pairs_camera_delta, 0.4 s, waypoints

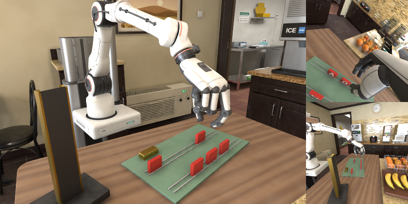R 176 52 668, 2 95 33, 70 22 -68, 33, tips 21 39 177, 34 94 178, 9 94 178, -14 57 94, -31 55 84. Camera 421, -2 -95 -32

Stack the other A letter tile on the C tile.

position x=+80 y=+57 z=+60 rotation rx=+0.0 ry=+1.3 rz=+0.2 thumb thumb_x=+0 thumb_y=+0 thumb_z=+0 ring ring_x=+0 ring_y=+0 ring_z=+0 little little_x=+0 little_y=+0 little_z=+0
